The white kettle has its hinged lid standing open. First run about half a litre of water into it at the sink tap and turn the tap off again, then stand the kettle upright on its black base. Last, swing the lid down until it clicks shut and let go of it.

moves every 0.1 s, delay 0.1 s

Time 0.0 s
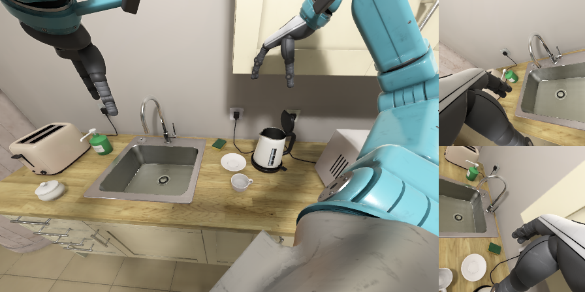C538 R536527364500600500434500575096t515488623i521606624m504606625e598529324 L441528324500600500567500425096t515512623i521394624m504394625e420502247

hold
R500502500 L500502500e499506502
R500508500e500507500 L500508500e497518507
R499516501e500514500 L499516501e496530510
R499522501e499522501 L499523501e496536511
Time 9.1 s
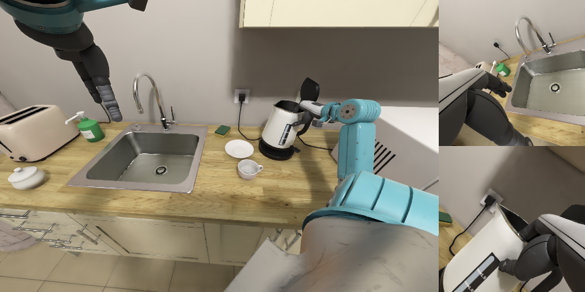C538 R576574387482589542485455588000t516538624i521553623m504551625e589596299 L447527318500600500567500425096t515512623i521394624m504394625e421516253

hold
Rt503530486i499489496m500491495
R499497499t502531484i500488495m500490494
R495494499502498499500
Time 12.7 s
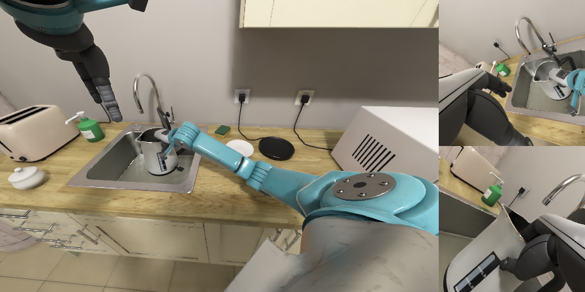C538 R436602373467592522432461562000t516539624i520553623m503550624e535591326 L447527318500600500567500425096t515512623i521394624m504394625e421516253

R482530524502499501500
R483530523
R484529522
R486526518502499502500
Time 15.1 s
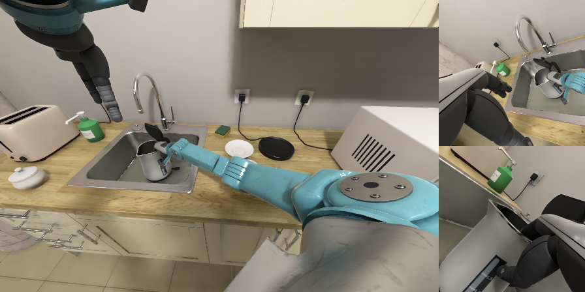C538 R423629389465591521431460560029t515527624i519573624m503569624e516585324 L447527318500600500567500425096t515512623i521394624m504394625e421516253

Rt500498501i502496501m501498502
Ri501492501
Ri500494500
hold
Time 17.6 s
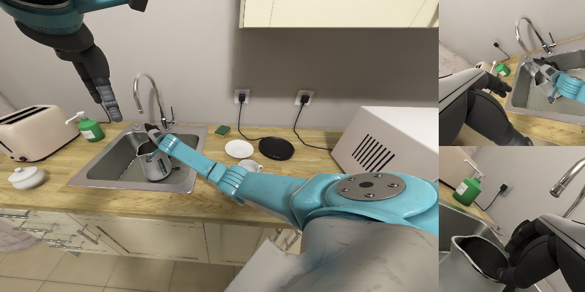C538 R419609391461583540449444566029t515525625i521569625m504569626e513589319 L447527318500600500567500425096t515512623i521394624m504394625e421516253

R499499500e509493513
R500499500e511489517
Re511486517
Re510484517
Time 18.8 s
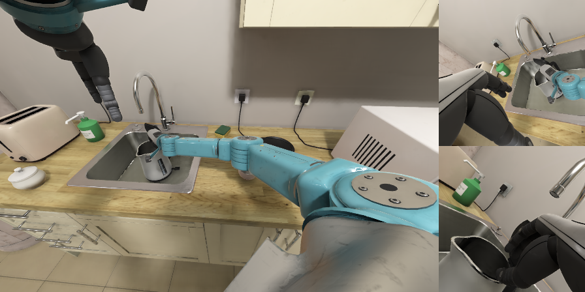C538 R419609391461583540449444566029t515525625i521568625m504569626e520571335 L447527318500600500567500425096t515512623i521394624m504394625e421516253

Re497479507
Re496478506
Re494478504
R500499499500500500500e493478503
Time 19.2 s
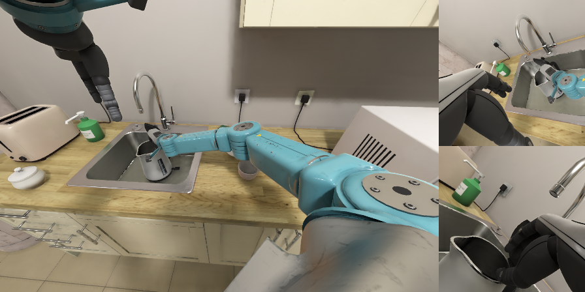C538 R419609391461583540449444566029t515525625i521568625m504569626e519562338 L447527318500600500567500425096t515512623i521394624m504394625e421516253

Re493481502
R500500500
hold
hold
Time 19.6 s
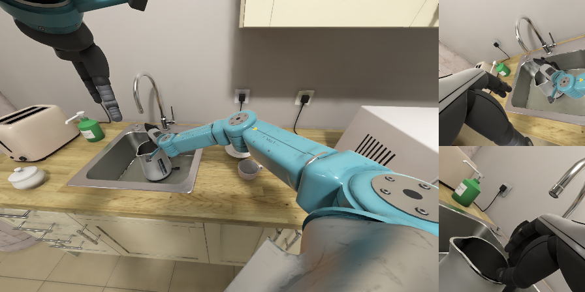C538 R419609391460583540449444566029t515525625i521568625m504569626e516555339 L447527318500600500567500425096t515512623i521394624m504394625e421516253

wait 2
L500502500
Re501499502 L500505500e499504501
R500499500e502500504 L500508501e498507501
Re503502506 L499510501e498508501
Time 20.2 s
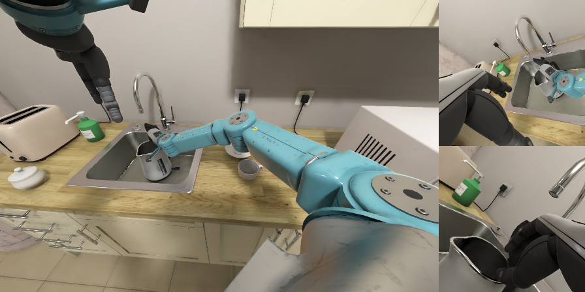C538 R419608391460583540449444566029t515525625i521568625m504569626e516555339 L447528318500600500567500425096t515512623i521394624m504394625e421516253

Re504503506 L499511500e497510501
Re504504507 L500513500e497512502
Re504504508 L500515500e497513502
Re505505508 L500517501e496515502
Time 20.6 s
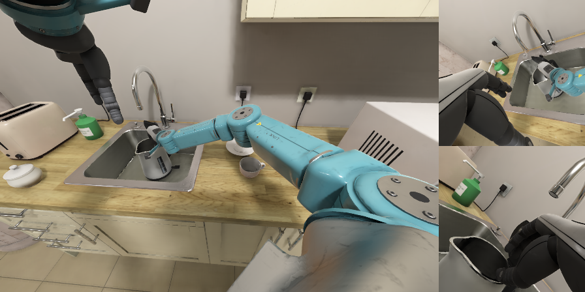C538 R421603390461583540449444566029t515525625i521568625m504569626e519551340 L448528317500600500567500425096t515512623i521394624m504394625e421516252

R500499500e505506509 L499518501e495516502
Re505507509 L500520500e495517503
Re505508509 L500521500e495518503
Re505508509 L500522500e494518503
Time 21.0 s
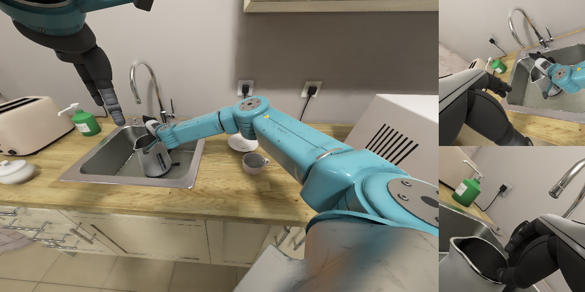C538 R423595387461583540449444566029t515525625i521568625m504569626e523546341 L450527315500600500567500425096t515512623i521394624m504394625e421514251

Re504508509 L500522500e494518503
Re504509508 L500522500e494519504
Re504509507 L500522500e494518504
Re504508507 L500522500e494517503
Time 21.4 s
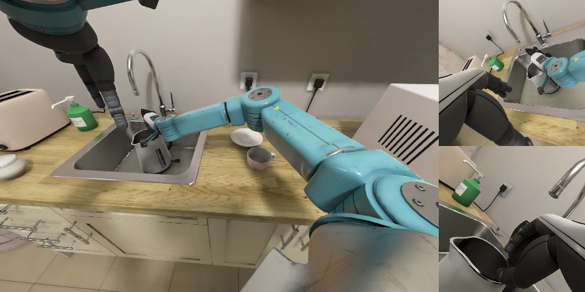C538 R426585384461583540449444566029t515525625i521568625m504569626e528540342 L452527312500600500567500425096t515512623i521394624m504394625e422513249

Re503509507 L500522500e494517503
Re503510507 L500521500e494517503
R500500500e503510507 L500520500e495516504
Re503510507 L500519500e495516504
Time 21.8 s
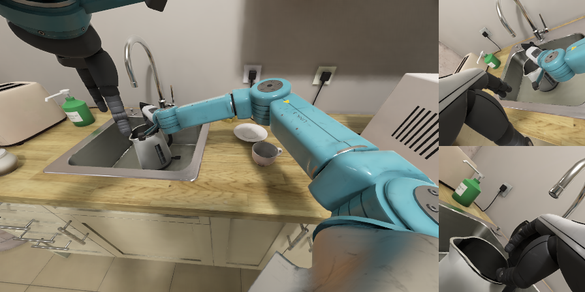C538 R428576381460583540449444566029t515525625i521568625m504569626e532535342 L455528309500600500567500425096t515512623i521394624m504394625e422511247

Re502509506 L500517500e496515504
Re502508505 L500515499e496513503
R500500500e501507504 L501513499e496511502
Re501507504 L500512499e497509502
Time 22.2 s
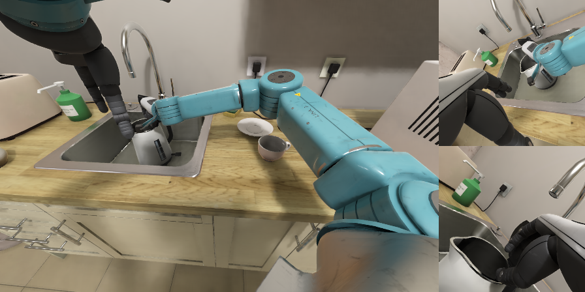C538 R431567378460583540449444566029t515525625i521568625m504569626e536530341 L458526305500600500567500425096t515512623i521394624m504394625e423509245

L500509500e498507502
R500502500e500504502 L501507500e498505502
Re500502501 L501504499
hold
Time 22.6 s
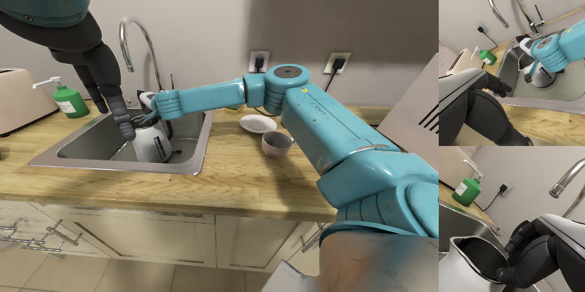C538 R433563376460583540449444566029t515525625i521568625m504569626e538528341 L460526304500600500567500425096t515512623i521394624m504394625e423507245

R499501501
L501500500
hold
hold
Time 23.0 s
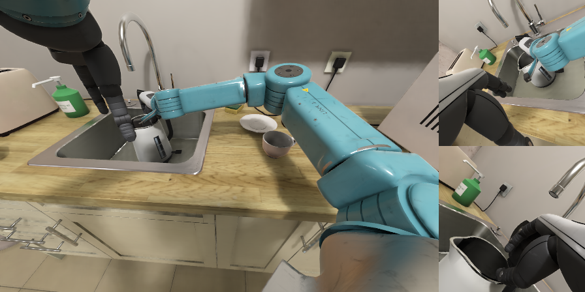C538 R433562376460583540449444566029t515525625i521568625m504569626e538527341 L460526303500600500567500425096t515512623i521394624m504394625e423507245

R505495499500499502500
R511486496500499504500
R519476494500499507500 L500500500
R524469492499499509500
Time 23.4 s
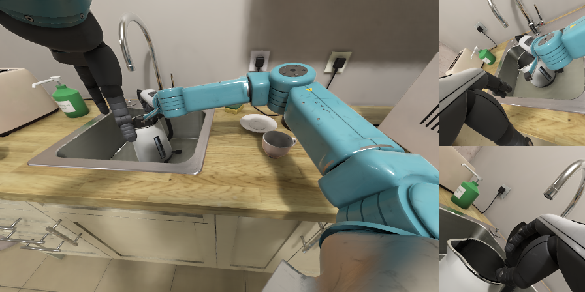C538 R435560375458582540450443565029t515525625i521568625m504569626e541527341 L460526303500600500567500425096t515512623i521394624m504394625e423507245

R528463491499498510500
R530461491500498510500e539493496
R529462494500499511500
R526466498499499511500
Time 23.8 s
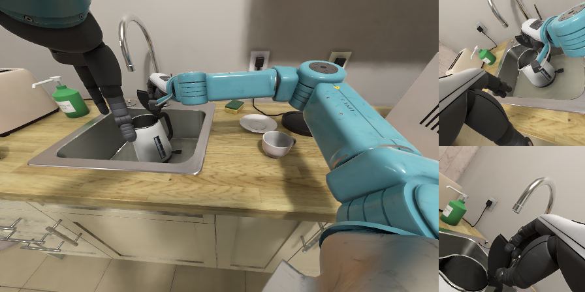C538 R446545372446575538457437565029t515525625i521568625m504569626e556525341 L460526303500600500567500425096t515512623i521394624m504394625e423507245

R519476508499501509500
R512485520499503508500
R505494532499505507500
R500501541499507507500
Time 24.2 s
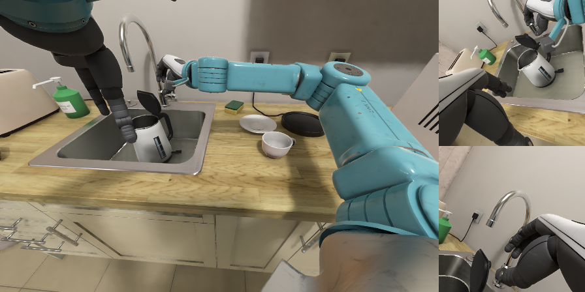C538 R454534375436567538468432566029t515525625i521568625m504569626e566526340 L460527303500600500567500425096t515512623i521394624m504394625e423508245

R496505545499507506500e486504504
R496506546499507506500
R496505546499508506500
R496506545499508506500
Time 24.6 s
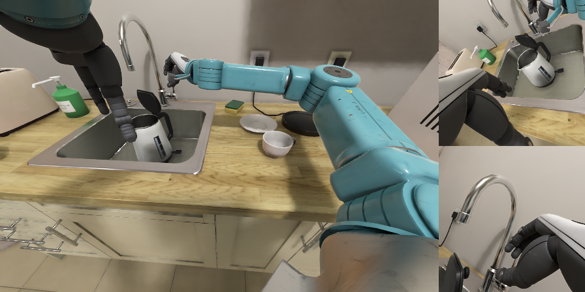C538 R453534393434562543481431570029t515525625i521568625m504569626e561528341 L460526303500600500567500425096t515512623i521394624m504394625e423507245

R496506545499508505500
R496507546498508505500
R496506543499508505500e471506501
R496506538499507505500e470505500
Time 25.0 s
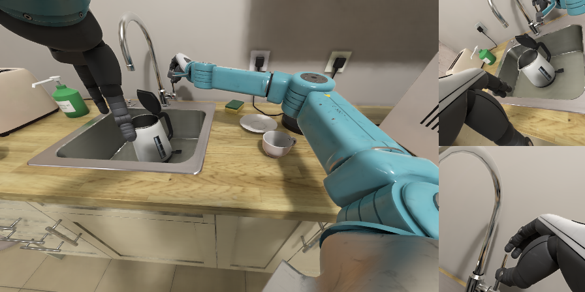C538 R451536413435558549494432573029t515525625i521568625m504569626e550532342 L460526303500600500567500425096t515512623i521394624m504394625e423507244

R497504530500505504500
R498503521500504503500
R499501511
hold
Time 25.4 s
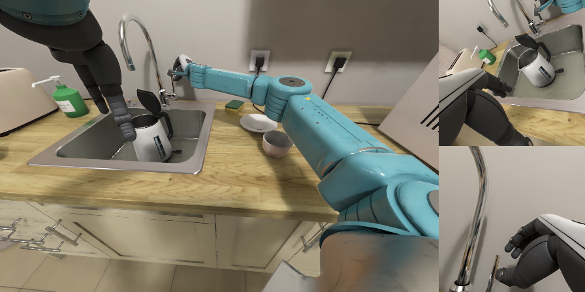C538 R450538426435555553503433574029t515525625i521568625m504569626e540534342 L460526303500600500567500425096t515512623i521394624m504394625e423507244

hold
hold
R498502502
R495505505
R491508508
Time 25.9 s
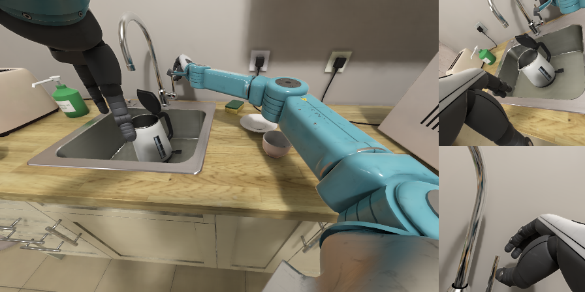C538 R449538428436555554504433574029t515525625i521568625m504569626e538534342 L460526303500600500567500425096t515512623i521394624m504394625e423507245

R489509510t500504500i500498500m500497500
R490509510t500506500i500495500m500494500
R490509508t500506500i499500500
R491507506t500506500i500500499m500494500
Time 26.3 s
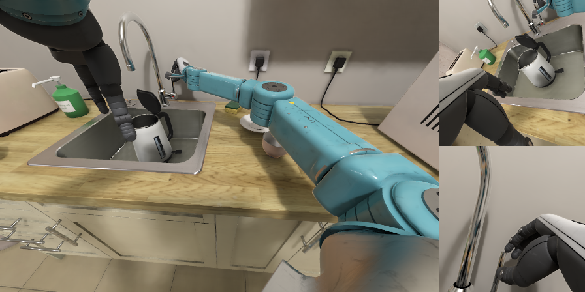C538 R446541432436555554504433574025t515528625i521569626m504566626e530536340 L460526303500600500567500425096t515512623i521394624m504394625e423507245

R494505504t501504498i500496499m500499499
R498503503t501507498i500494499m500498499
R499503503t500508498i500493499
R499503499t500508498
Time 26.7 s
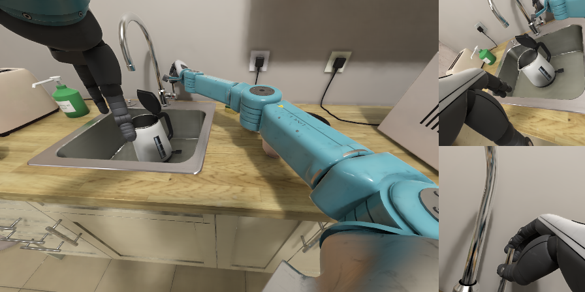C538 R443544433435555553504433574017t516532624i521564625m504561625e524538338 L460526303500600500567500425096t515512623i521394624m504394625e423507245

R499504494t499508498i500496500m500499500
R499507488t499508498i500494499m500498499
R498510482i499491498
R497513479t499506498i499489497m500497499e519504505
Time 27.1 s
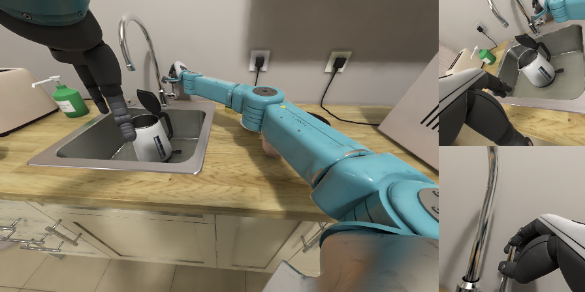C538 R442545431436555554505433574011t516537623i521565625m504560624e527539339 L460526303500600500567500425096t515512623i521394624m504394625e423507245

R497514478t499506498i499490497m500497499
R497514479m500495499
R497515481t500505499m500493498
R498513486t500507498i500496499m501492497
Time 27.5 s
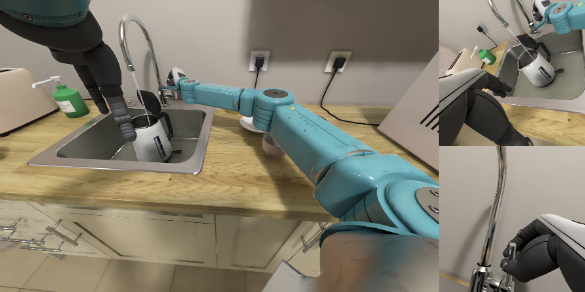C538 R441549422436554554505432574003t516541622i521557623m504560624e534541341 L460526303500600500567500425096t515512623i521394624m504394625e423507245

R498511490t501506498m501493498
R497509494t500500499i500497499m500495498
R497505497t499496501i499497499m500496499
R499501500t499495501i499497498m500496498
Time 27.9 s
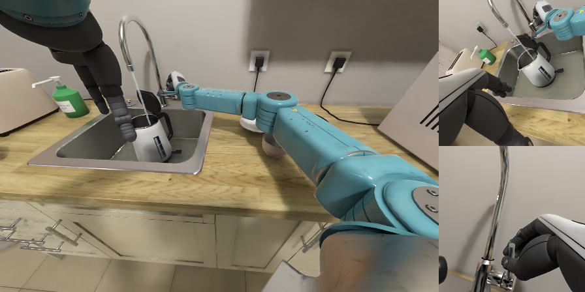C538 R441551419436554555505432573004t516544621i521561625m504566627e536542342 L460526303500600500567500425096t515512623i521394624m504394625e423507245

R501497501t500495501i500498498m500497498
R505493499i500499499
R509489496t500498500
R510489491
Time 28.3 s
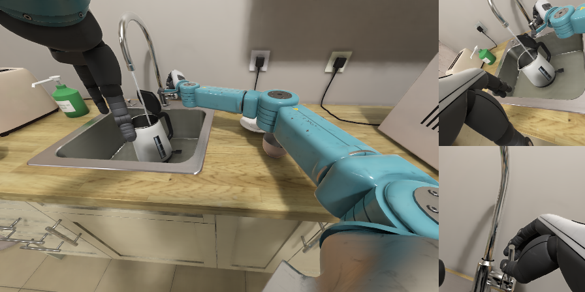C538 R442550419436555554504433574009t516539622i521561624m504564625e537541342 L460526303500600500567500425096t515512623i521394624m504394625e424507244

R508491488t499496502i500504501m501498500
R503496486t499498502m501496501e510494501
R499500485
R496503487t500503501i501500500m500496500
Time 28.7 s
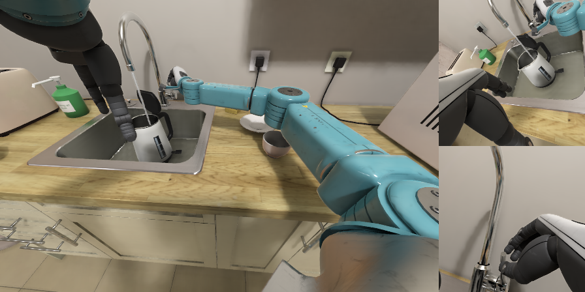C538 R445546415436555554505433574014t515535624i521567625m504562625e542539342 L460526303500600500567500425096t515512623i521394624m504394625e423507244

R493506489t500504501i500498500m500495500
R490508491t500504500i500497499m500495500
R490510492t500506500m500495500
R494508496m500495500
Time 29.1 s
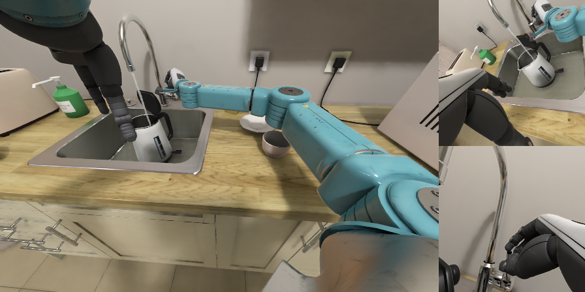C538 R443547410435554554505432574010t515538625i521571626m504556626e542540343 L460526303500600500567500425096t515512623i521394624m504394625e423507245

R496503497t501509497i500494499m500498499
R498501498t503524489i499483496m500493496
Rt500499500i500497500m500498500
Ri500499502
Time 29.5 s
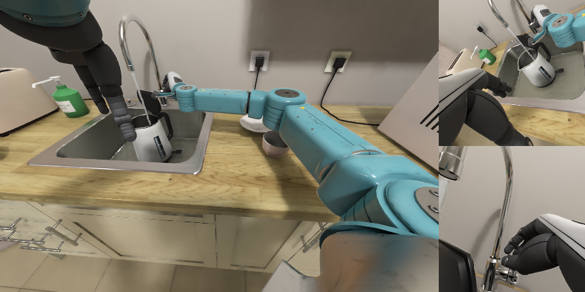C538 R441549408436555554504433574000t517550622i521562624m504552625e541541342 L460526303500600500567500425096t515512623i521394624m504394625e423507245

Rt498493503i501499501m500500501
Ri500496500
Ri500494500
Ri500495500
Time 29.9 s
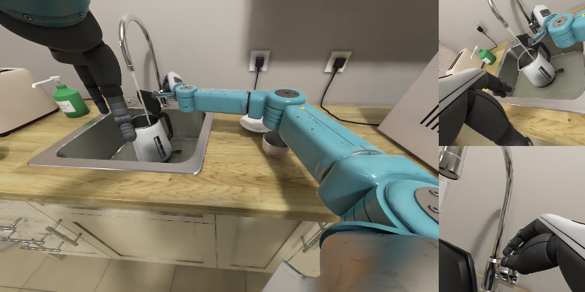C538 R441549408436555554504433574000t516545624i521560625m504550625e541541342 L460526303500600500567500425096t515512623i521394624m504394625e423507245

Rt499499500i500494500
Ri500494500
Rt500503499i500496499m500499500
hold
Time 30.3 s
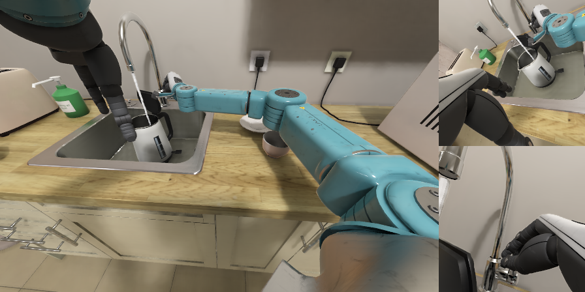C538 R441549408436555554504433574000t516543625i521555626m504550625e541541342 L460526303500600500567500425096t515512623i521394624m504394625e423507245

hold
hold
Rm500499499
hold
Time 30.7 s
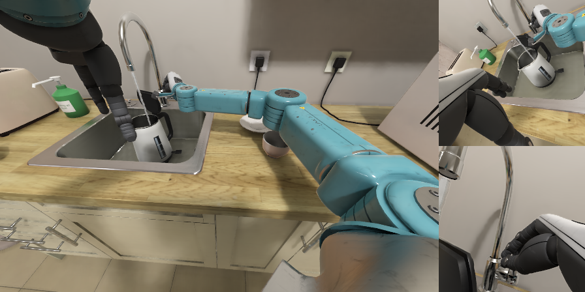C538 R441549408436555554504433574000t516544624i521554626m504550625e541541342 L460526303500600500567500425096t515512623i521394624m504394625e423507245

hold
Rt500504499
hold
hold
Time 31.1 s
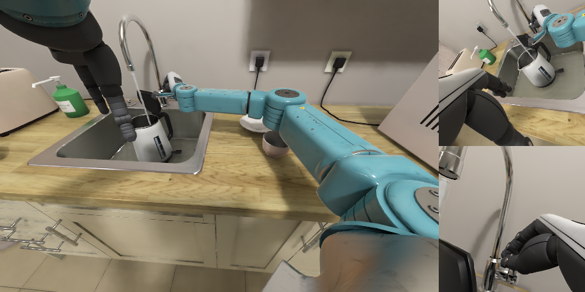C538 R441549408436555554504433574000t516544624i521555626m504550625e541541342 L460526303500600500567500425096t515512623i521394624m504394625e423507245

hold
Rt500503499
hold
hold
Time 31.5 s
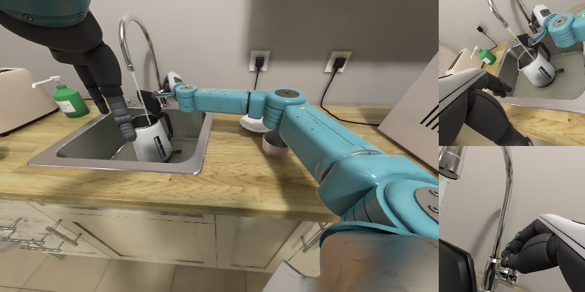C538 R441549408436555554504433574000t516544625i521555626m504550625e541541342 L460526303500600500567500425096t515512623i521394624m504394625e423507245

hold
hold
hold
hold
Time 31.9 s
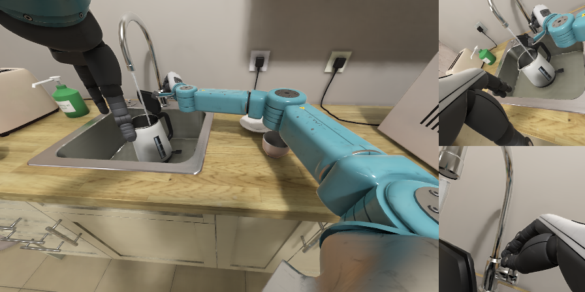C538 R441549408436555554504433574000t516544624i521555626m504550625e541541342 L460526303500600500567500425096t515512623i521394624m504394625e423507245

hold
hold
hold
hold
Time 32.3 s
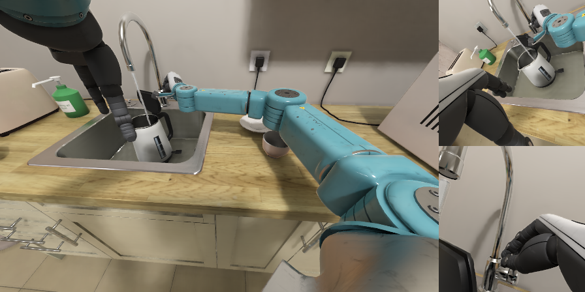C538 R441549408436555554504433574000t516544624i521555626m504550625e541541342 L460526303500600500567500425096t515512623i521394624m504394625e423507245

hold
hold
hold
hold
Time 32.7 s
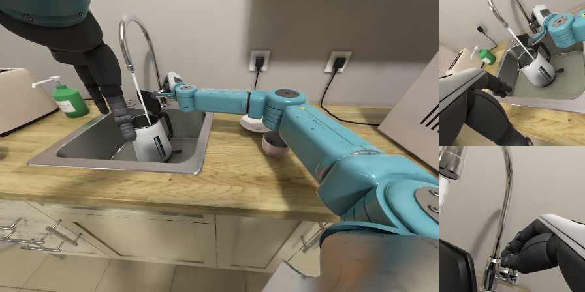C538 R441549408436555554504433574000t516544624i521555626m504550625e541541342 L460526303500600500567500425096t515512623i521394624m504394625e423507245

hold
hold
hold
hold
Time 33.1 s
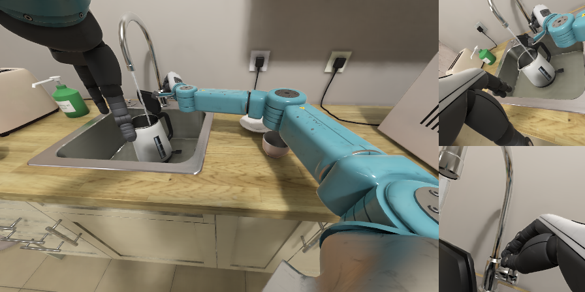C538 R441549408436555554504433574000t516544624i521555626m504550625e541541342 L460526303500600500567500425096t515512623i521394624m504394625e423507245

hold
hold
hold
hold
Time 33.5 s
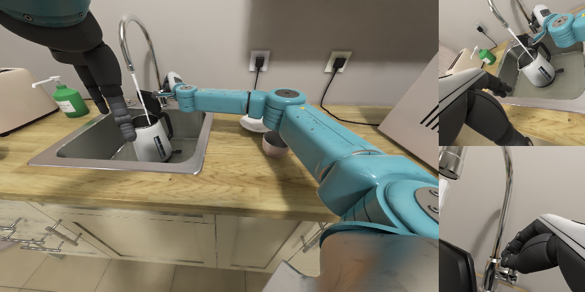C538 R441549408436555554504433574000t516544624i521555626m504550625e541541342 L460526303500600500567500425096t515512623i521394624m504394625e423507245

hold
hold
hold
hold
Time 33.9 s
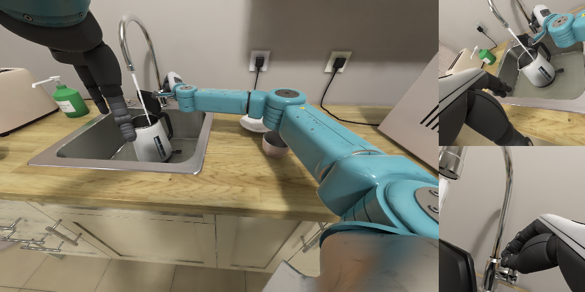C538 R441549408436555554504433574000t516544624i521555626m504550625e541541342 L460526303500600500567500425096t515512623i521394624m504394625e423507245

hold
hold
hold
hold
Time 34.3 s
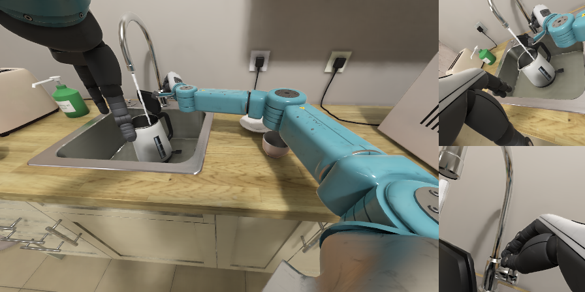C538 R441549408436555554504433574000t516544624i521555626m504550625e541541342 L460526303500600500567500425096t515512623i521394624m504394625e423507245

hold
R500500501
R500500504
R501499508
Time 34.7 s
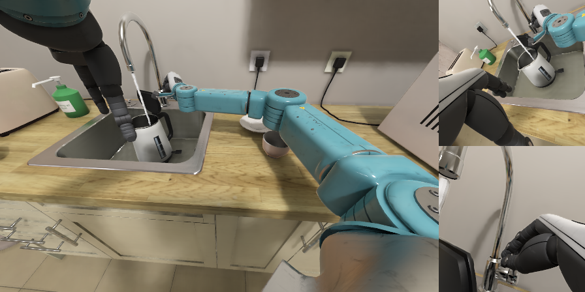C538 R441549409436555554504433574000t516544624i521555626m504550625e541541342 L460526303500600500567500425096t515512623i521394624m504394625e423507245

R501498514
R502495520
R502493525
R501491529
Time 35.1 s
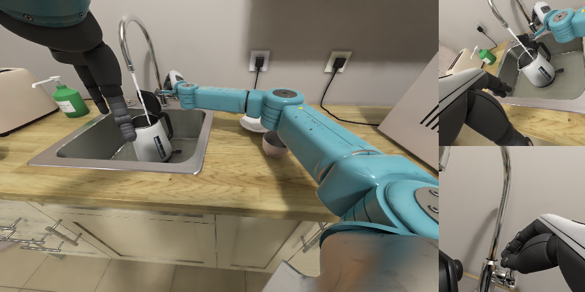C538 R442549414436555553504433574000t516544625i521554626m504548624e539540342 L460526303500600500567500425096t515512623i521394624m504394625e423507245

R501492531
R501493529
R501496523
R500497518
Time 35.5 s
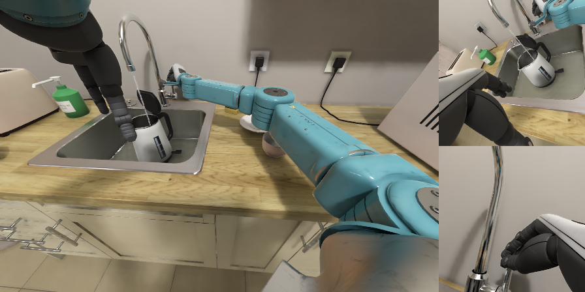C538 R442545426436555553504433574000t516544625i521554626m504548624e531539341 L460526303500600500567500425096t515512623i521394624m504394625e423507245

R499498512
R498500509
Rt500506498
Rt499505498i500504501m499509504
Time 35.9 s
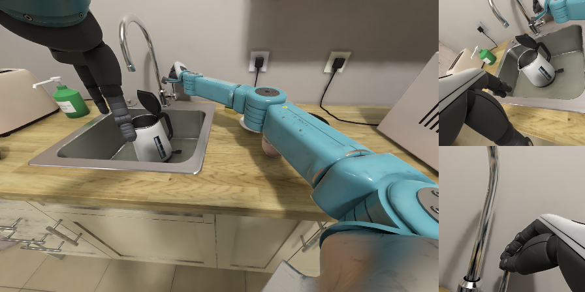C538 R442544431436554554504432574000t516540626i521549624m505541621e527539340 L460526303500600500567500425096t515512623i521394624m504394625e423507245

Ri500505501
hold
Rt499507498
hold
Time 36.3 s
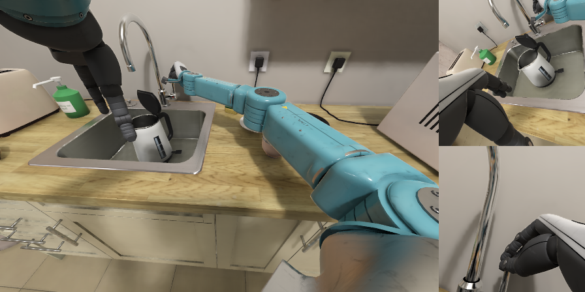C538 R442544431436554554505432573000t516539625i521548623m505540620e527539340 L460526303500600500567500425096t515512623i521394624m504394625e423507245

R499502505t499506498
R498502501
R498502494i501506502e508494502
R498501482499499499500i501505501m499508504e519493504
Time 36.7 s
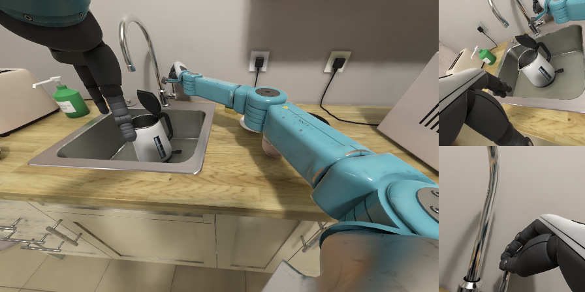C538 R443544430436554554505432573000t516540625i521549624m505542621e528539340 L460526303500600500567500425096t515512623i521394624m504394625e423507245

R499498470499498498500t499503498m499506503
R503495460500497497500t498496500i500504500m499508502
R507493455500495496500t498486501i501511501m499513502
R509491451501493495500t499481501i500514501m500516501
